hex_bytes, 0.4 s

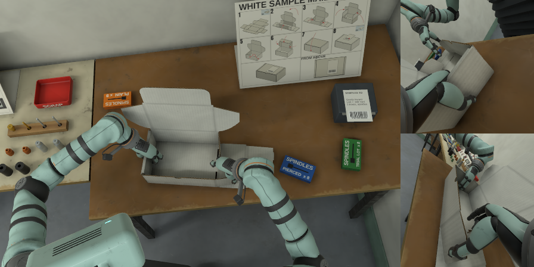R -31 1131 404, -8 99 6, -76 -10 64, 46, tips 14 -1 104, 12 79 105, 5 36 62. L -269 1174 472, -6 100 3, -96 -7 26, 3, tips 15 -34 103, 18 -49 104, 3 -48 102. Base. Camera 1189, -8 90 43, 100 9 0

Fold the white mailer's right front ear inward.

76CA8580B6788137406578008008008008008008008008007FF8018018017FD81FFFF800800800800800800800800800800800800
